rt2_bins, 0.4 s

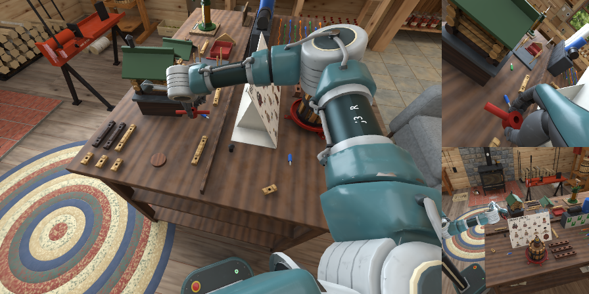R 633 -69 154, 1 0 -100, 93 -36 1, 22, tips 15 28 124, 24 64 126, 6 66 125, -10 41 57, -21 40 52. Base. Camera 125 -24 631, 55 -17 -82, -29 -96 0

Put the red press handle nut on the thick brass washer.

0 122 79 186 130 129 148 235 128 128 128 128 128 128 128 128 128 127 128 128 128 129 127 128 128 128
